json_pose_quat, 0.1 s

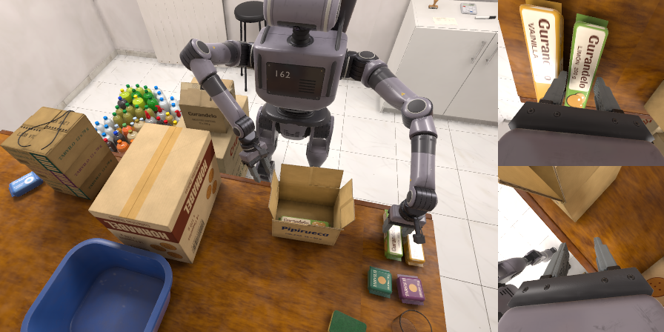R 491 -46 110, 24 36 -90, 85 -53 1, 49. L 572 441 48, 0 -1 -100, 2 -100 1, 53. Camera 1087 119 970, -57 -21 -79, -27 96 -6
{"right": {"position": [0.491, -0.046, 0.110], "rotation": [0.102, -0.851, -0.476, -0.196], "gripper": 0.049}, "left": {"position": [0.572, 0.441, 0.048], "rotation": [0.004, 1.000, 0.009, -0.001], "gripper": 0.053}}

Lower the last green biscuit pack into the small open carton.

{"right": {"position": [0.491, -0.047, 0.110]}, "left": {"position": [0.572, 0.440, 0.042]}}
